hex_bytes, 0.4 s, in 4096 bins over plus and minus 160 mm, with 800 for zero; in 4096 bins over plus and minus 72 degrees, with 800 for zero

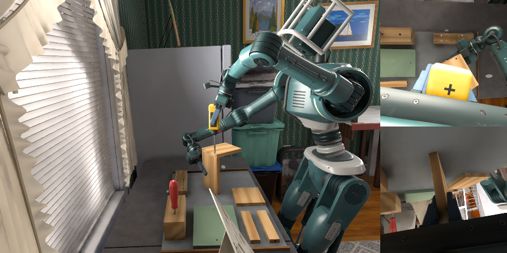R 59 516 1216, 41 59 -70, 86 0 51, 15. L 90 256 1160, -39 92 9, 23 0 97, 42. Base. Camera 1351, -1 23 97, 100 4 0

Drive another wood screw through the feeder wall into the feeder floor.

800800800800800800FFFA0F7A68037F880381AB55800800800
